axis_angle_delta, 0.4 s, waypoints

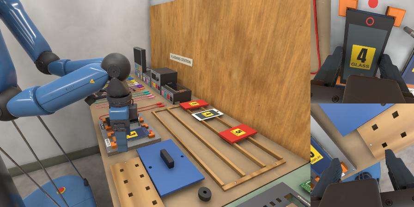R 343 -359 77, 0 0 -100, -48 -88 0, 76. L 422 -132 32, 0 0 -100, -13 -99 0, 65. Base. Camera 196 -800 405, 46 78 -42, 85 -52 -2

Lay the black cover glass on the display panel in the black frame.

right position: 0.0 0.1 0.0; rotation: 0.94 -0.34 -0.02 0.2
left position: 0.0 0.0 -1.0; rotation: 0.02 0.33 -0.94 0.1; gripper: 6.0
base: 0.0 0.0 0.0
